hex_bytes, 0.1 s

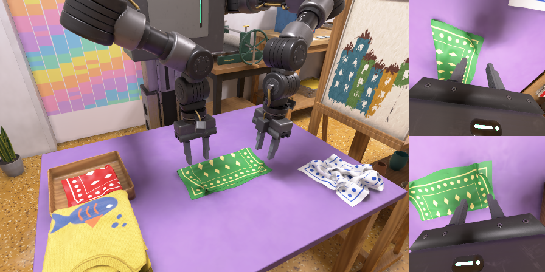R -21 451 618, 6 99 -10, -90 1 -44, 44. L 183 441 640, -8 100 0, 49 4 -87, 44. Base. Camera 1335, 0 52 85, 100 0 0

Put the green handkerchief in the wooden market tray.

7C87F37EB80982D80498A7E48177FC82181B8C7988800800800
